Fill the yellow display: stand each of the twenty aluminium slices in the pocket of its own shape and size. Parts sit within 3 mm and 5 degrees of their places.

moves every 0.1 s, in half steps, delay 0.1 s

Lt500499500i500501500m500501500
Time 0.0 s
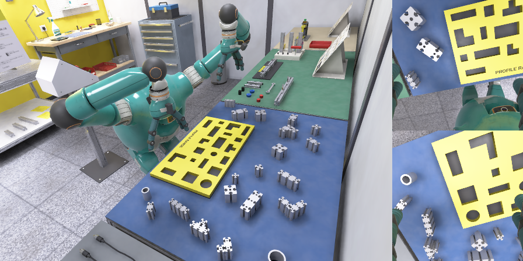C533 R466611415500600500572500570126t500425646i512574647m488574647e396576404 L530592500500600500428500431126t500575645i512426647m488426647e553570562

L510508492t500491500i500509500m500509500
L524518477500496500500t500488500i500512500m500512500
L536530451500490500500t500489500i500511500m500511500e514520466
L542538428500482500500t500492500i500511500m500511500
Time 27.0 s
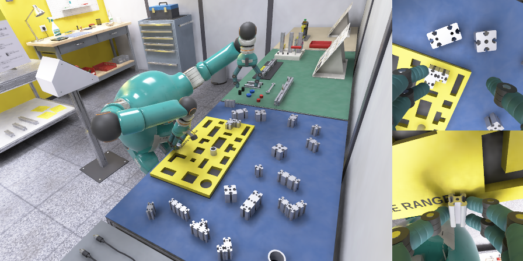C533 R465653459468591525435498424017t500483646i512517647m488516647e424589401 L550611508500600500597500477067t500543645i512459647m488459647e558583577

Rt500514493i500491496m500490495
R500496500t500512495i500492497m500491497
R500484500t500508497i500494498m500493498
R500470498
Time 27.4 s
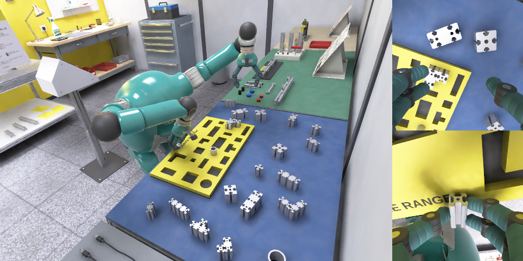C533 R465652459468591525435498424015t500484645i512517646m488516646e424589401 L550611508500600500597500477067t500543645i512459647m488459647e558583577

R501458494498502500500
R508462473487504493500m500493497
R520480443471510483500e473468508
R526494424460514476500
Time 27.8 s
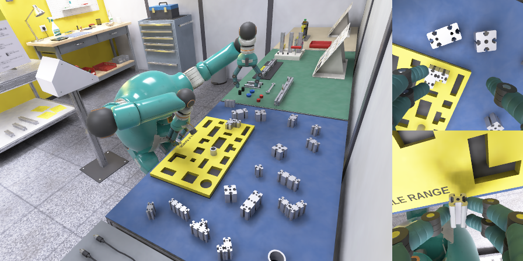C533 R467645453475595517432495427016t500484645i512517646m488516646e419584402 L551611508500600500597500477067t500543645i512459647m488459647e558583577

R528500416457514473500t500509496i500493497m500492497
R527502412455514473500t500510496i500492497m500491497
R527504412455514473500t500512495i500491497m500490497
R529504412455514473500i500490496m500490496e481492502
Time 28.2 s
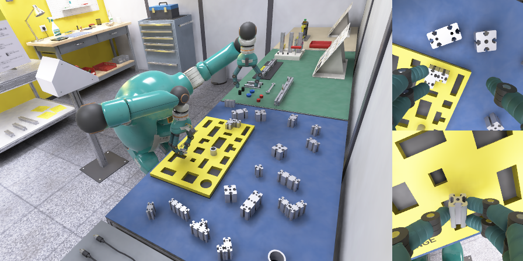C533 R474645433495599487423488438015t500484645i512517646m488516646e413581402 L550611508500600500597500477067t500543645i512459647m488459647e558583577

R531504411455516473500t500513494i500489496m500489496e487494501
R531504411454516471500e492502498
R531506413454514471500e497504497
R529508412455514473500
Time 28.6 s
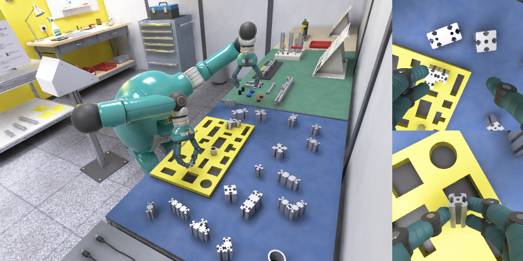C533 R481646413512588454413487452015t500484645i512517646m488516646e411581402 L550611508500600500597500477067t500543645i512459647m488459647e558583577

R531506413457516473500
R530508415457516473500
R531510413455514473500
R531510413455514473500
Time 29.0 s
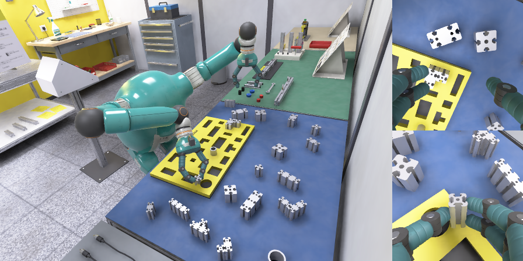C533 R488647393521566428406492466015t500484645i512517646m488516646e414586400 L550611509500600500597500477067t500543645i512459647m488459647e558583577

R531510413455514473500e534530494
R524520432464512477500e536528496
R514534460478506487500
R506540483489502495500
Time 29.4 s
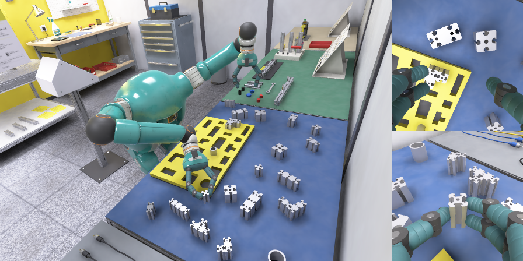C533 R493650379522542412403500475015t500484645i512517646m488516646e421592399 L551611508500600500597500477067t500543645i512459647m488459647e558583577

R501534494t500511496i500491497m500491497
R500524500t500509497i500493498m500493498
hold
hold
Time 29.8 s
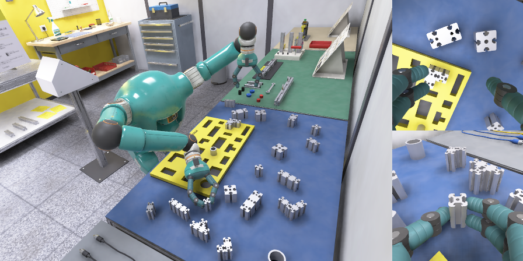C533 R494655378522540411403500475015t500484645i512517646m488516646e423595399 L550611508500600500597500477067t500543645i512459647m488459647e558583577

hold
R500502500
R500508500
R500512500
R500512500
